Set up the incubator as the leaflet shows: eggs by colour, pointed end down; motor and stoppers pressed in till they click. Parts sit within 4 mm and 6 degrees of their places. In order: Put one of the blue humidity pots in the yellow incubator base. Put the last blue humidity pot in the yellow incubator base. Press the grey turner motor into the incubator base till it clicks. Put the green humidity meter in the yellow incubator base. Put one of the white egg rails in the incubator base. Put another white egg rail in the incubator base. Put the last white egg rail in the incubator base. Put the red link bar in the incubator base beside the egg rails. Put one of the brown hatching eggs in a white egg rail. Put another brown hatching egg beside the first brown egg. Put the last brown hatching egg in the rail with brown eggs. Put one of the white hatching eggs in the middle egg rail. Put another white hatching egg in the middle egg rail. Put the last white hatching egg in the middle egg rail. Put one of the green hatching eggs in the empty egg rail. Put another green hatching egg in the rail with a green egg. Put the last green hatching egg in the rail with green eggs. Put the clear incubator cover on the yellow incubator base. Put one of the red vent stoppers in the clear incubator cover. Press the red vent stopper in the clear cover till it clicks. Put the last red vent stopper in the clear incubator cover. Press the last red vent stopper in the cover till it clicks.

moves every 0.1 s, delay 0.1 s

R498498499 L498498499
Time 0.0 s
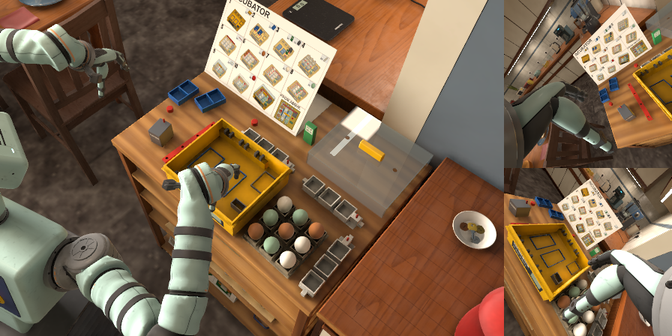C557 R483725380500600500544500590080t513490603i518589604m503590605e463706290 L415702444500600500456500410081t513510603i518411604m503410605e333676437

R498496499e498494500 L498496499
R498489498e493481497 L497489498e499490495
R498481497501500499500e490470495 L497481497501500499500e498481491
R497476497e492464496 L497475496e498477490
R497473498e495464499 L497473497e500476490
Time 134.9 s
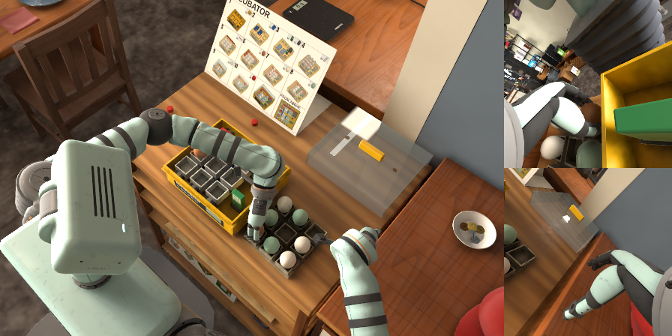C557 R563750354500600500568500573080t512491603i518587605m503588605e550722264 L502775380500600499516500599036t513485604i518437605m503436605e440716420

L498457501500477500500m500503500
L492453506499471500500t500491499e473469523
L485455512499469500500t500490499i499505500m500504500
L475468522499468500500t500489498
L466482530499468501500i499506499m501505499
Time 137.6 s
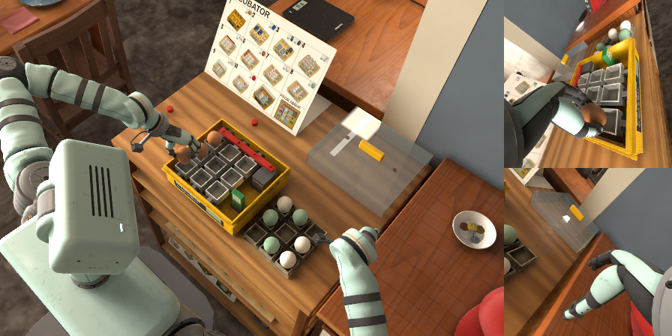C557 R563750354500600500568500573080t512491603i518587605m503588605e550722264 L453757427500600499400500495036t512485604i518436605m504436605e362684430

L499499499
L500503499501500497500
L500508498502500495500
L500510498501500496500
L500510498
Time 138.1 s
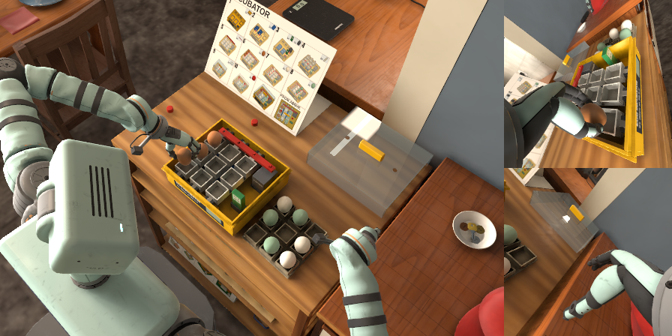C557 R563750354500600500568500573080t512491603i518587605m503588605e550722264 L453759427504600500400504495036t512485604i518436605m504436605e361685430

L499510498
L499509499
L499507499
L499504499
L500501499
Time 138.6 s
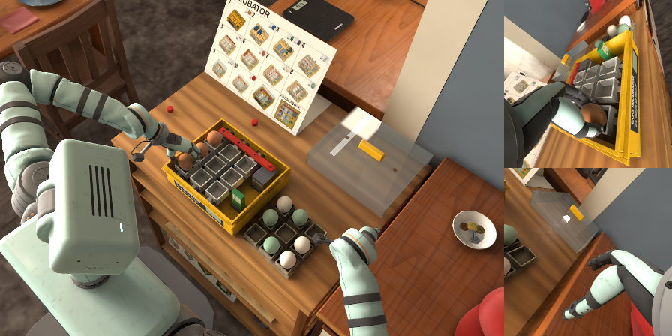C557 R563750354500600500568500573080t512491603i518587605m503588605e550722264 L453765427505600500400505495036t512485604i518436605m504436605e362689430

hold
hold
hold
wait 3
L500499499
hold
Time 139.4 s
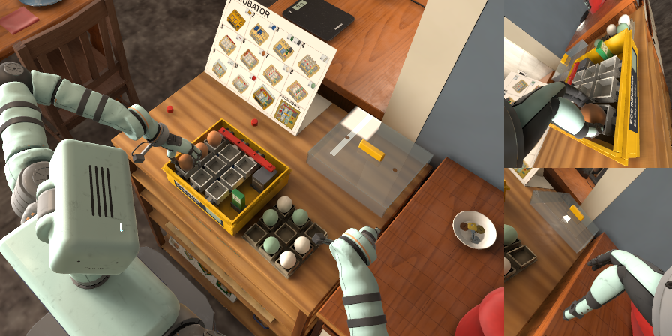C557 R563750354500600500568500573080t512491603i518587605m503588605e550722264 L453765427505600500400505495036t512485604i518436605m504436605e362689431

hold
Lt501494500m500503499
Lt500498500i500501500m500501500
Lt500501500i500499500m500499500
Li500498500m500498500
Lt500502500i500498500m500498500
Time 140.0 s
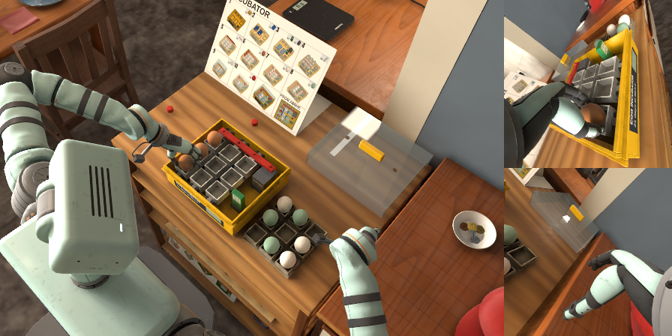C557 R563750354500600500568500573080t512491603i518587605m503588605e550722264 L453766427505600500400505495038t512486605i518436606m503436605e362689431

Lt500502500i500497500m500497500
Lt500505500i500494500m500495500
Lt500505500i500494500m500495500
Lm500496500
hold
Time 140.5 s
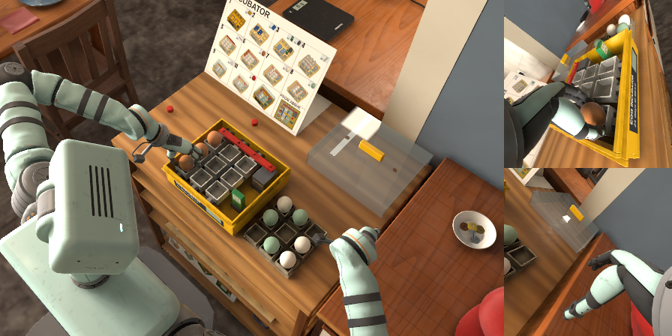C557 R563750354500600500568500573080t512491603i518587605m503588605e550722264 L453766427505600500400505495048t512491605i518430606m503430605e362690431

R499497499 L499497499
R500490500 L499489499
R502482502 L501480497t500501500
R509474509 L511475489500501500500
R516472517 L521476480500501499500
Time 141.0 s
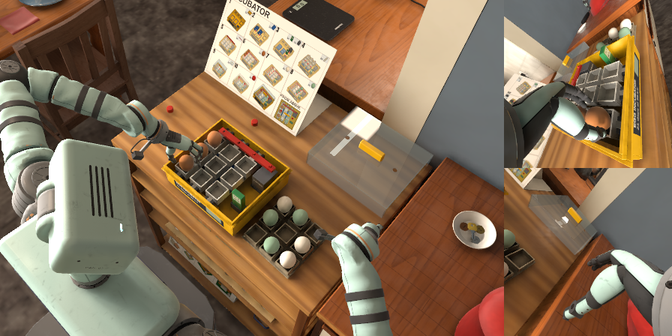C557 R564743356500600500568500573080t512491603i518587605m503588605e552718267 L455758425505600501400505496052t512493605i518428606m503428605e363687430

R520480522 L530484471e528505512
R521489523 L537493465500500498500m500499500e538511516
R517495518 L540498462500501498500e545518516
R510498511 L539498461500501498500t501501500i500499500e550521512
R504498504 L538498460e553520508
